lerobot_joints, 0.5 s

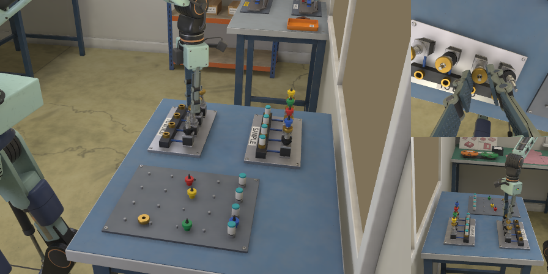R joints -10 49 42 90 -37 55 -157, 468 333 100, 0 0 -100, 64 -77 0, 25. Torso joints 398. Base. Camera 863 -750 673, -27 82 -51, 95 31 0
{"j1.pos": -9.6, "j2.pos": 49.2, "j3.pos": 41.5, "j4.pos": 89.8, "j5.pos": -37.5, "j6.pos": 55.3, "j7.pos": -156.8, "grip.pos": 18, "t1.pos": 397.9, "forward.pos": 0.0, "left.pos": 0.0, "turn_left.pos": 0.0}

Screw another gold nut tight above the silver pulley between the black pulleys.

{"j1.pos": -16.0, "j2.pos": 45.7, "j3.pos": 31.4, "j4.pos": 90.0, "j5.pos": -28.4, "j6.pos": 52.1, "j7.pos": -115.9, "grip.pos": 11, "t1.pos": 397.9, "forward.pos": -0.2, "left.pos": 0.0, "turn_left.pos": 0.0}
